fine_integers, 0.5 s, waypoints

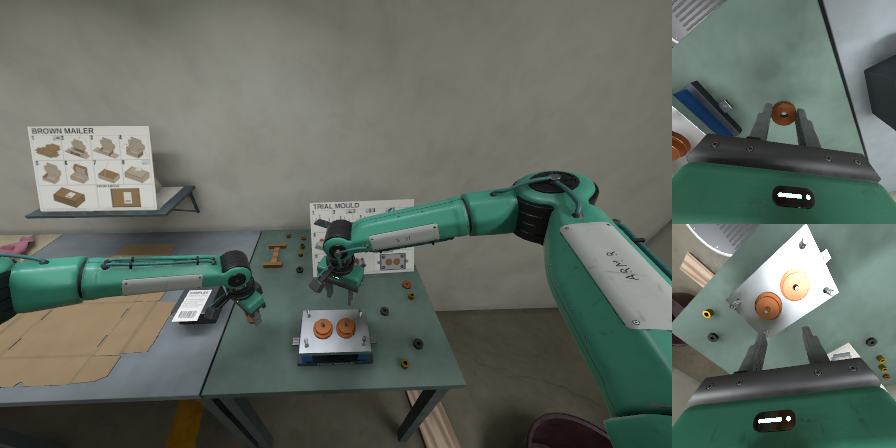R 527 -15 185, 1 -1 -100, 43 90 -1, 52. L 525 248 93, 0 0 -100, 62 79 0, 35. Base. Camera 142 2 718, 81 -1 -59, -1 -100 0
52744,-1486,18502,6856,30564,-140,5187,52536,24789,9348,10265,29678,15,3467,0,0,0

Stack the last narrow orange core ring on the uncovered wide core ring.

62900,-16694,10994,8802,30112,-92,5187,49713,6544,16129,10291,29708,7,2469,-1,4,5
